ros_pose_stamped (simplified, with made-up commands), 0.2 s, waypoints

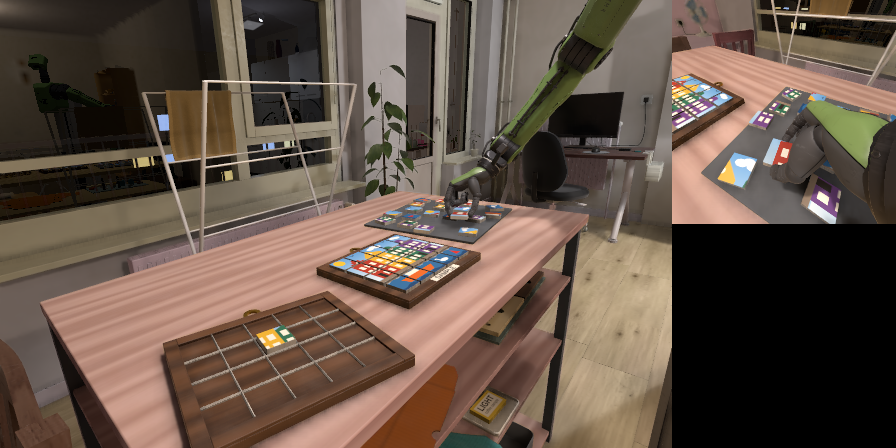R 187 -546 48, 27 41 -87, 79 -61 -4, 25, tips 15 19 124, 15 74 125, 6 44 65, -10 41 58. Base. Camera 696 399 335, -16 -95 -29, -98 18 -5
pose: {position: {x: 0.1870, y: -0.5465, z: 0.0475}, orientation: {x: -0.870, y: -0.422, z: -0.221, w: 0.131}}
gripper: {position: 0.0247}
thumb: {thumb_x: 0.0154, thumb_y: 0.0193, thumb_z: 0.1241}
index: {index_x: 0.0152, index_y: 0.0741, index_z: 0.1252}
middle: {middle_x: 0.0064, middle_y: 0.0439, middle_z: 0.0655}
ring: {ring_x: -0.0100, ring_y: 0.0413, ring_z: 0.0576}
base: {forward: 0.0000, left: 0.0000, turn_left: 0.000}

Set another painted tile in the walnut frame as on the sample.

pose: {position: {x: 0.2186, y: -0.5611, z: 0.0643}, orientation: {x: -0.883, y: -0.392, z: -0.222, w: 0.133}}
gripper: {position: 0.0103}
thumb: {thumb_x: 0.0159, thumb_y: 0.0307, thumb_z: 0.1221}
index: {index_x: 0.0160, index_y: 0.0641, index_z: 0.1236}
middle: {middle_x: 0.0064, middle_y: 0.0439, middle_z: 0.0631}
ring: {ring_x: -0.0099, ring_y: 0.0414, ring_z: 0.0572}
base: {forward: -0.0001, left: 0.0000, turn_left: 0.000}
